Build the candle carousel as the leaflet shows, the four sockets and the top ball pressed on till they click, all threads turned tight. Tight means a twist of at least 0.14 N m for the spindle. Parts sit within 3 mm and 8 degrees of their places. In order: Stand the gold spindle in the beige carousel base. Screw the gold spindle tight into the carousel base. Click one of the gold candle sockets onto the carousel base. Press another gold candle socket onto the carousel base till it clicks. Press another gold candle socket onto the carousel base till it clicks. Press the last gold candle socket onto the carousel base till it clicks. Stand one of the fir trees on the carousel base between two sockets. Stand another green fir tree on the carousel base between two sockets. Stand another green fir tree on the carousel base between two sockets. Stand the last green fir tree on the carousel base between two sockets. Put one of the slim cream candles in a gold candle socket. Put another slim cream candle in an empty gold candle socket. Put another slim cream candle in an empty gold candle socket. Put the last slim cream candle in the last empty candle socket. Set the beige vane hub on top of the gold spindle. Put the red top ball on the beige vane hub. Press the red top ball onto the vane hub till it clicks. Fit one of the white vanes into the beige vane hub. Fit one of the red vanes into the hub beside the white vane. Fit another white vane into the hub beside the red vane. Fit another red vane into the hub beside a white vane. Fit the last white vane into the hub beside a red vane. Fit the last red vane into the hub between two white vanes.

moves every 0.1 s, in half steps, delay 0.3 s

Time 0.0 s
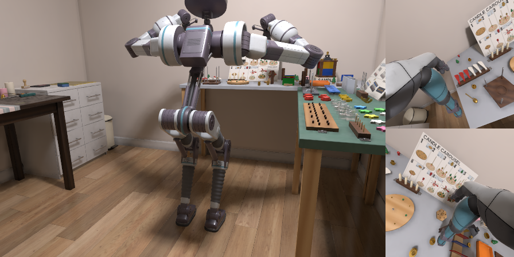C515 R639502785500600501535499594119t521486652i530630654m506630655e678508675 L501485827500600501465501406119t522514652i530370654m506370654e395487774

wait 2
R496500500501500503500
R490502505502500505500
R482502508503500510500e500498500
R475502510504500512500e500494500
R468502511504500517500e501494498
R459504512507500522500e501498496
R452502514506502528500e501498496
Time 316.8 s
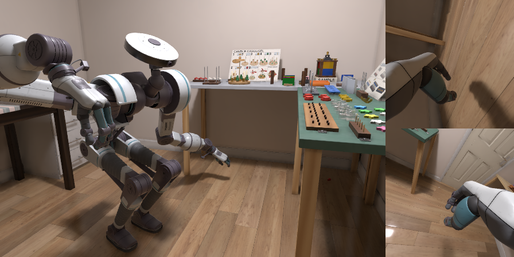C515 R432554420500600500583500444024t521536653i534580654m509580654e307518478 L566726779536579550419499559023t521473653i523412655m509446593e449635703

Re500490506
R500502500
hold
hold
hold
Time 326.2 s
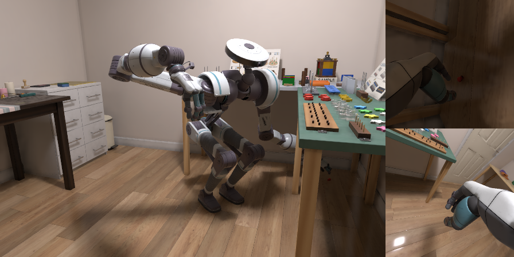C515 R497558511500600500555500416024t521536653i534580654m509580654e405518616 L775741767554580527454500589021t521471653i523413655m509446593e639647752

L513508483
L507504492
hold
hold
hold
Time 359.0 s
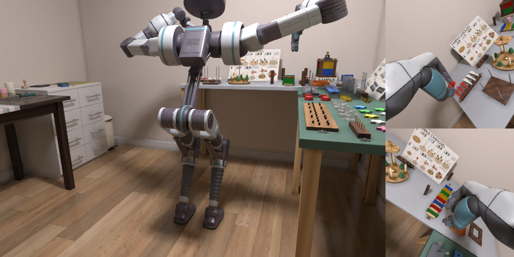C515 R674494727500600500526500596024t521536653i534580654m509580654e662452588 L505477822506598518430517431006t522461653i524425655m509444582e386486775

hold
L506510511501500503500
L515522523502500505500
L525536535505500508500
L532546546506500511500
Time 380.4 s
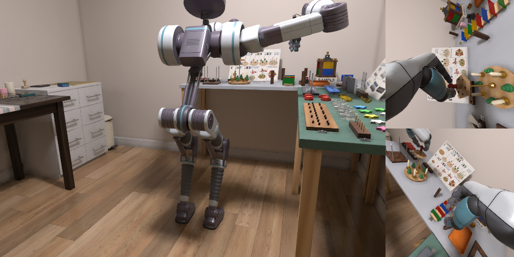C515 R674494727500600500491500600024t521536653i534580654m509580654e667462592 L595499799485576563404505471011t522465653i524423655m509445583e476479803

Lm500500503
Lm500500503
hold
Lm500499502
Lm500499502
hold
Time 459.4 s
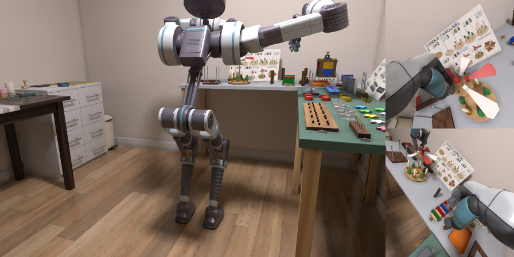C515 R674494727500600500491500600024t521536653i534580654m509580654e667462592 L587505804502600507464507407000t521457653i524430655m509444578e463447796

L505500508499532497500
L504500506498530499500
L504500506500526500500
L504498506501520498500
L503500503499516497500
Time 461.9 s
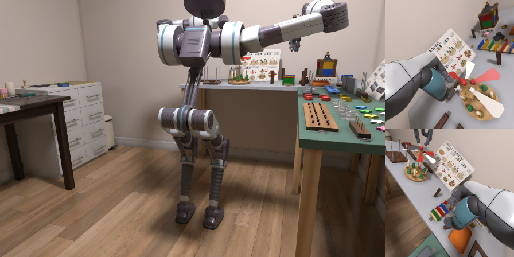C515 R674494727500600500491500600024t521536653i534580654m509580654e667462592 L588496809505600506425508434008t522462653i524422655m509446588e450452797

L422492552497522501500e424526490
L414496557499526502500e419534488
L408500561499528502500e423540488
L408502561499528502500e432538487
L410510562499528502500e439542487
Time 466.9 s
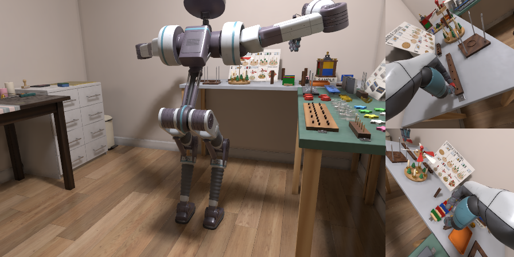C515 R674494727500600500491500600024t521536653i534580654m509580654e667462592 L507541860500600500404500528000t521456653i524429655m509446581e409493790

L500486500500494500500
L500468500500488500500
L500446500501480498500
L500434500501474498500e475468486
L498420499501468498500e473460486
L500410500501464498500e472456483
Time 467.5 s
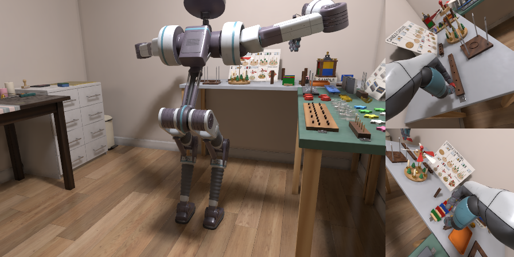C515 R674494728500600500491500600024t521536653i534580654m509580654e667462592 L507536860500600500403500523000t521456653i524429655m509445579e408492789

L500402500501462498500
L498402499502460501500
L500402500503460499500
Re500498500 L503404497501460498500e486454486
L509414493501460498500
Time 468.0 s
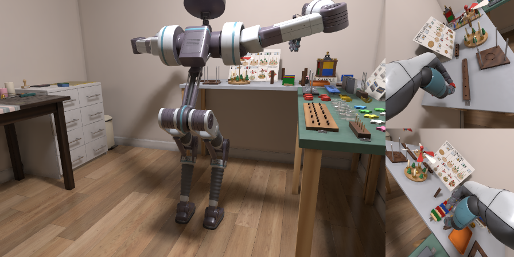C515 R674494727500600500491500600024t521536653i534580654m509580654e667463592 L507515860501600501400502492000t521456653i524429655m509445579e402483786

L519426484503460499500
L534446472503460499500
L547458462501460498500
L561476453500462500500e511464500
L570490445502462501500
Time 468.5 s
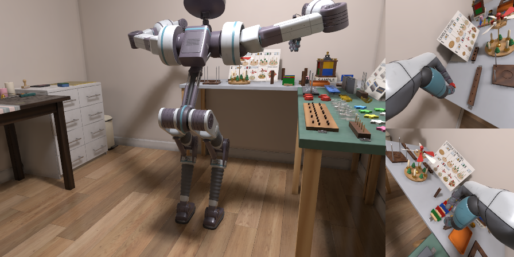C515 R674494727500600500491500600024t521536653i534580654m509580654e667462592 L510493858502600503410503457000t521456653i524429655m509445579e399472783

L577498439502460501500
L577500438501460498500
L577500438501460498500t503489497m500499500e549462519
L577500438501460498500e560456521
L579498438503460499500e572454523
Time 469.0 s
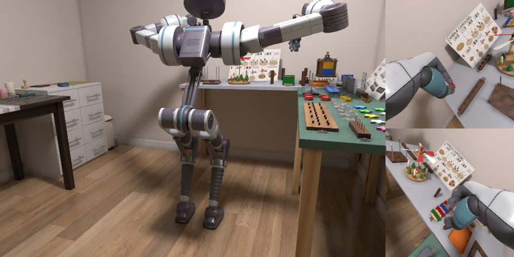C515 R674494727500600500491500600024t521536653i534580654m509580654e667463592 L527488845501600504430504429000t521456653i524429655m509445579e403464784

L579500438502460501500e581456524
L579500438500460500500e591456524
L579500438500460500500e603454522
L579500438502460501500e611454519
L577500438502460501500e616456515
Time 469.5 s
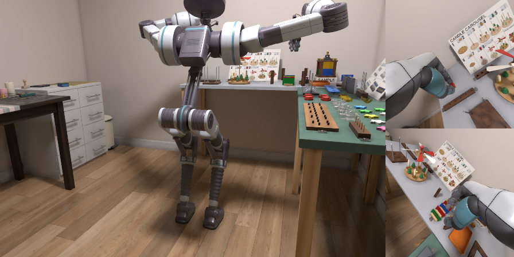C515 R674494727500600500491500600024t521536653i534580654m509580654e667462592 L546488829501600505459505409000t521456653i524429655m509444579e418454789

L579500438500460500500e625458509
L579498438500460500500e627460504
L577502439500462500500e625464497
L573504444502464501500
L563508453502470501500
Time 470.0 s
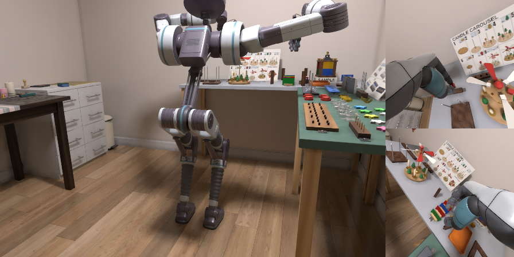C515 R674494727500600500491500600024t521536653i534580654m509580654e667462592 L566488813501600506494506400000t521456653i524429655m509444579e446443793

L553514462499476502500
L540524474499484502500
L529530485500490500500
L517532494500494500500e528508500
L511530500e515506501
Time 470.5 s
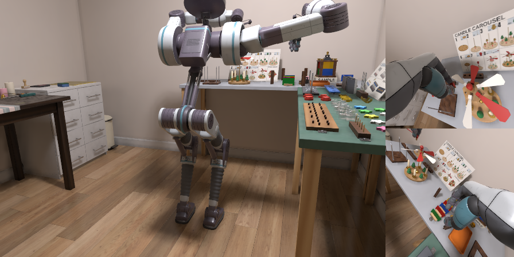C515 R674494727500600500491500600024t521536653i534580654m509580654e667463592 L583490801499600506521506402000t521456653i524429655m509444579e474438792

L506522500
L504516500
L502510501
L502504501
hold
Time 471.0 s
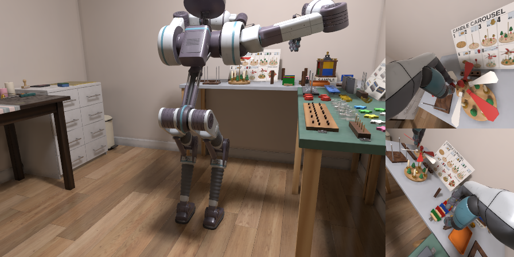C515 R674494727500600500491500600024t521536653i534580654m509580654e667462592 L586497800499600506525507403000t521456653i524429655m509444579e481440792

hold
L500502500
L498504499498504499500
L497508501
L497508501497504497500
L500508500497504497500
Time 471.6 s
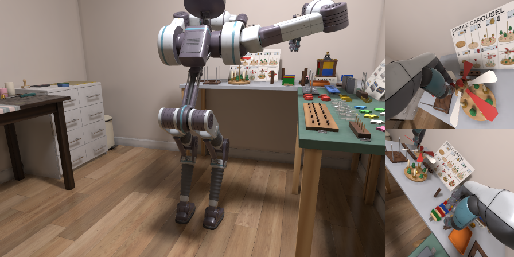C515 R674494727500600500491500600024t521536653i534580654m509580654e667462592 L587499800499600506524506403000t521456653i524429655m509444579e482440792

L498508499497504497500
L498508499499504497500
L500506500
L500504500
L500506500
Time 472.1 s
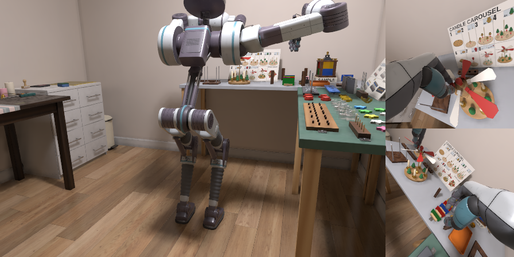C515 R674494727500600500491500600024t521536653i534580654m509580654e667462592 L586501800501600504521504402000t521456653i524429655m509444579e479442794

L500506500
L500506500
L500506500
L500508500
L502508501
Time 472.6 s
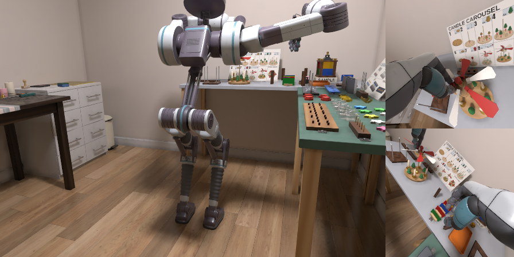C515 R674494727500600500491500600024t521536653i534580654m509580654e667462592 L586502800502600504520504402000t521456653i524429655m509444579e479444794

L500500500
hold
hold
hold
hold
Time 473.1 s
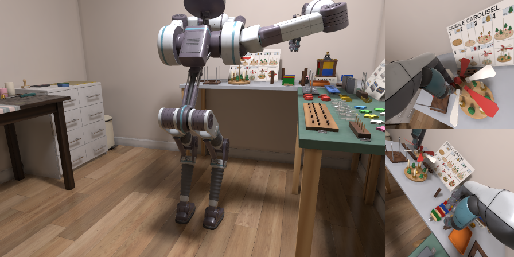C515 R674494727500600500491500600024t521536653i534580654m509580654e667462592 L586502799502600504520504402000t521456653i524429655m509444579e479444794

hold
L502500501
L502502501499500502500
L500504500
L500506500
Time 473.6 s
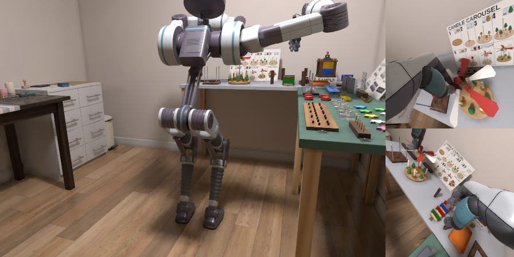C515 R674494727500600500491500600024t521536653i534580654m509580654e667462592 L586503799502600504520504402000t521456653i524429655m509444579e479444794

L500506500
L502508501
L502508501
L502508501
L500504500
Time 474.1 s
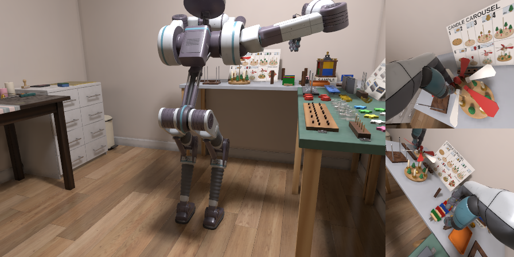C515 R674494727500600500491500600024t521536653i534580654m509580654e667462592 L586503799501600504520504402000t521456653i524429655m509444579e479444794

L498506499
L500506500
hold
L502504501499500502500
hold
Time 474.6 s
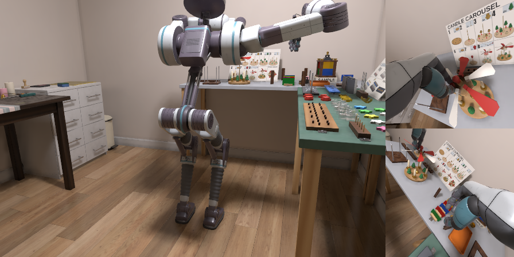C515 R674494727500600500491500600024t521536653i534580654m509580654e667462592 L586505799501600504520504402000t521456653i524429655m509444579e479445795

L501502498
hold
hold
Li501509498
Lt501495499i500504499
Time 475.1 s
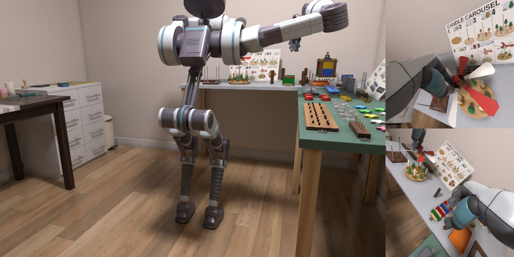C515 R674494727500600500491500600024t521536653i534580654m509580654e667462592 L586505799500600504520503402000t521456653i524429655m509444579e480445795

Lt500501500i500501500
Li500500499
Lt500501500
Lt500501500i500499500
Lt500502500i500498500
